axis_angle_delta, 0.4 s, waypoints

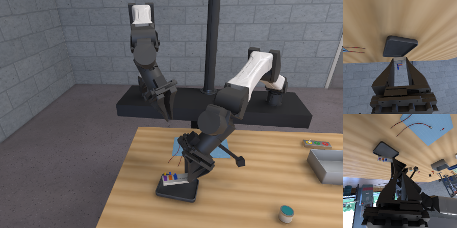R 471 -119 188, 34 50 -80, -61 76 21, 12. L 574 -40 57, 24 -64 -73, 94 34 2, 31. Camera 1057 -3 535, -86 -16 -49, -17 99 -2

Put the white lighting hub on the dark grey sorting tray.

right rotation: 0.02 -0.60 -0.80 0.1
left position: -0.3 -1.1 -3.3; rotation: 0.10 0.65 -0.76 2.2; gripper: 2.1
